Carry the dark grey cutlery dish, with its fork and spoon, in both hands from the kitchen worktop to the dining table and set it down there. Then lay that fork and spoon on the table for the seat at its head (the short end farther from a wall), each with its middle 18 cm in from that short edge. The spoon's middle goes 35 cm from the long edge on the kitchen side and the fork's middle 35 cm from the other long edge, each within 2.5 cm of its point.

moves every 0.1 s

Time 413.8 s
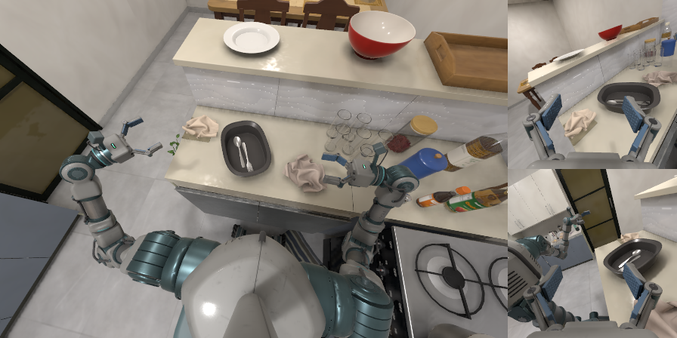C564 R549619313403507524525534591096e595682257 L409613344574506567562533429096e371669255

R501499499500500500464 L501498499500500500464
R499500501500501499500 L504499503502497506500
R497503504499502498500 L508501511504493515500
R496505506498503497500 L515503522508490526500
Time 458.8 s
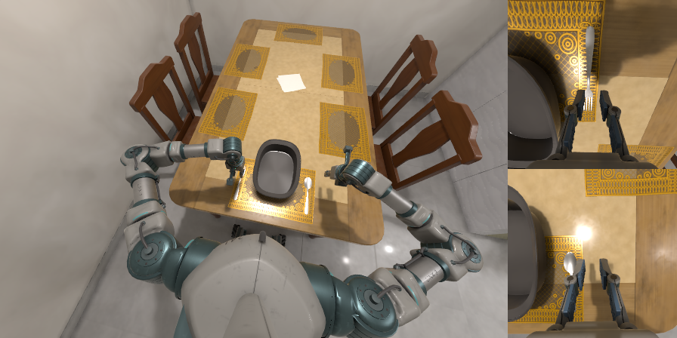C564 R580670329508592538598500480025e630632251 L474682339500600503402500521025e394629323

L477474529521500495500
L477475530522500496500
L481480524518500497500
L487485517513500497500
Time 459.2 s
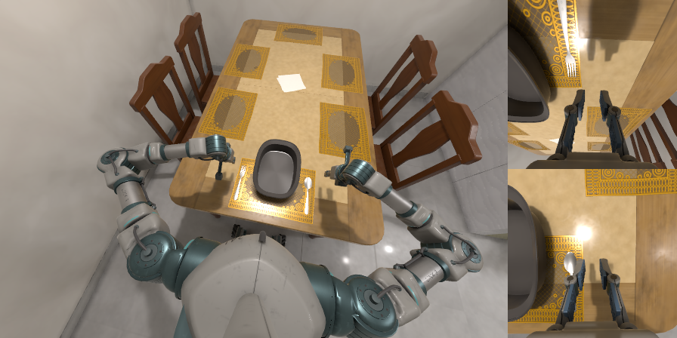C564 R580670329508592538598500480025e631632252 L465672351506595532402500521025e383624316

L493492509507500498500
L497497503503500500500
hold
hold
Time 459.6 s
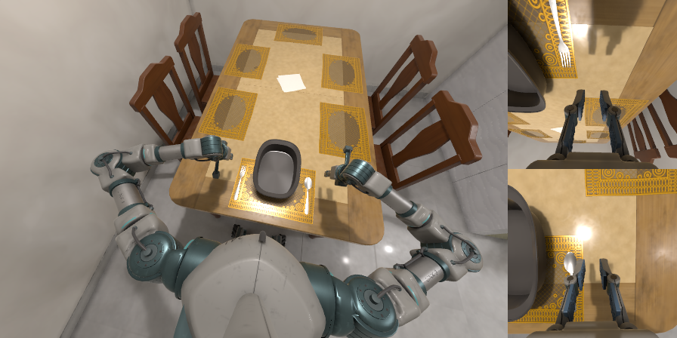C564 R580670329508592538598500480025e631632251 L463671354508592538402500521025e381623314

L500498498
hold
hold
L500499499
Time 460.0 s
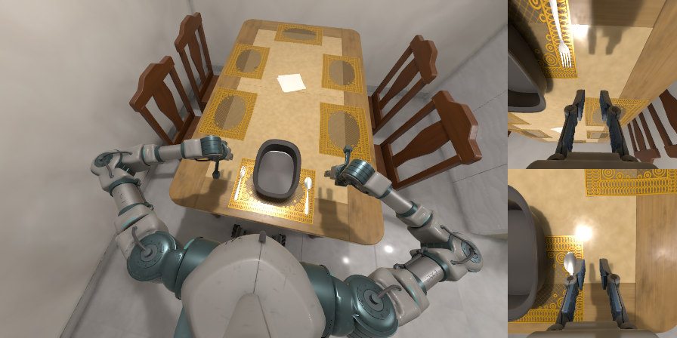C564 R580670329508592538598500480025e630632252 L463670354508592538402500521025e381623315

hold
hold
hold
hold
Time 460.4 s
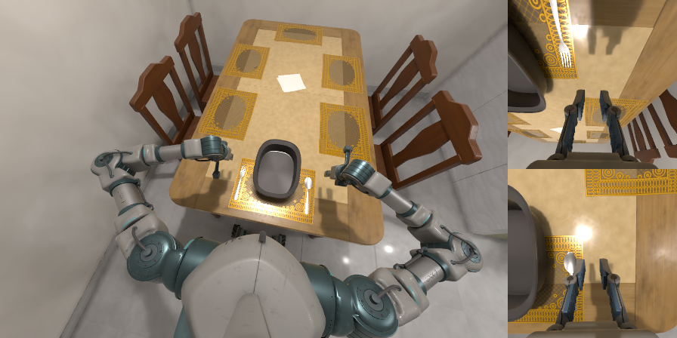C564 R580670329508592538598500480025e630632252 L463671354508592538402500521025e381623315

hold
hold
hold
hold
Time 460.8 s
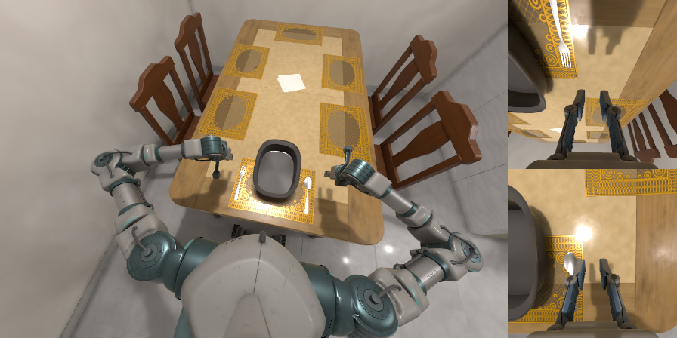C564 R580670329508592538598500480025e630632252 L463671354508592538402500521025e381623315

done
